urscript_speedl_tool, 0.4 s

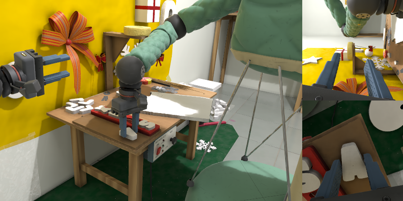R -55 393 720, 0 100 0, -73 0 -69, 37. L -233 166 661, 63 -7 77, -15 97 21, 41. Camera 827, 2 36 93, 100 -5 0

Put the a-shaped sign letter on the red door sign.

speedl(in_tool([-0.018, -0.018, -0.049, 0.00, 0.00, 0.80]), a=5) # right
rq_move(183) # right
speedl(in_tool([0.000, 0.000, 0.000, 0.00, 0.00, 0.00]), a=5) # left
rq_move(161) # left
